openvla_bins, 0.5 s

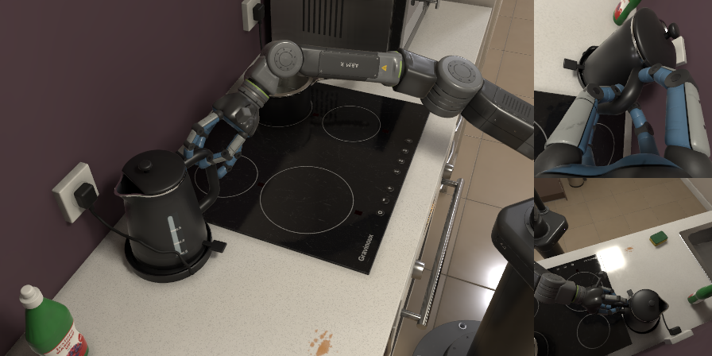R -129 -36 1056, -62 79 2, -66 -53 54, 0, tips 0 -7 146, 41 -1 145, 1 6 147, -72 -1 145. Camera 881, -4 -72 -69

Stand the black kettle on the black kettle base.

126 130 130 128 128 128 0 128 128 128 125 128 125 128 128 128 128 128 128
